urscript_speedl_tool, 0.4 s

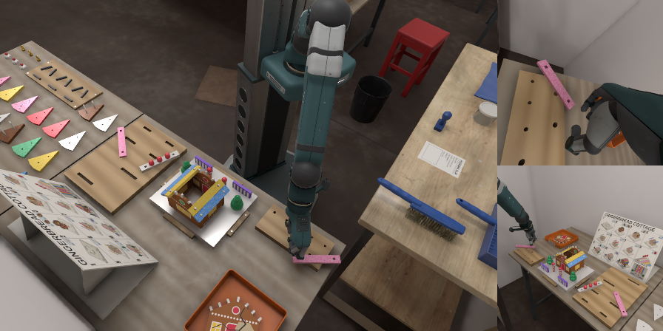R 176 873 408, -19 97 15, 17 19 -97, 19, tips 17 23 106, 17 71 108, 7 43 75. Base. Camera 941, 5 79 61, 100 -7 0

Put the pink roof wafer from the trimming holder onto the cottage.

speedl(in_tool([0.136, 0.092, 0.003, -0.32, 0.34, 0.37]), a=5)
rq_move(204)
set_thumb([0.000, 0.000, 0.000])
set_index([0.000, 0.000, 0.000])
set_middle([0.000, 0.000, 0.000])
set_base([0.000, 0.000, 0.000])
